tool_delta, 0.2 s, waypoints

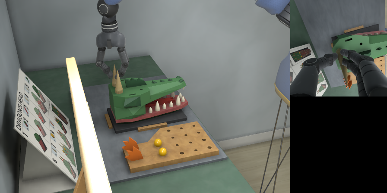R -143 593 1252, 0 100 0, 100 0 -5, 6, tips 0 -13 176, 15 14 178, -15 15 178. Base. Camera 809, -2 49 87, 100 3 0

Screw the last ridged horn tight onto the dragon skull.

R503502500500500594494t500510495i500492497m500492497 B500500500
